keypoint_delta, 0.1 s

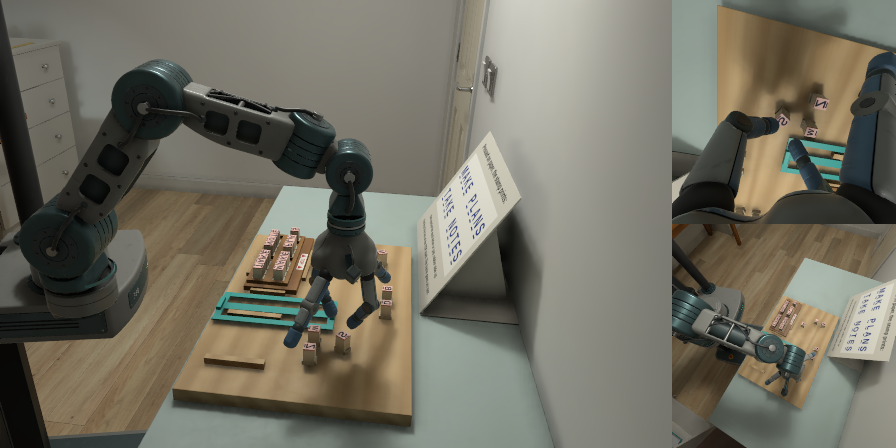R 28 540 779, 0 100 1, -77 0 64, 25, tips 0 -22 158, 124 0 139, 0 22 158, -124 0 138. Base. Camera 635, 1 43 90, 100 -3 0

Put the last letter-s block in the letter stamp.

R504509493503499495497500501t500500500i500500500m500500500r500500500
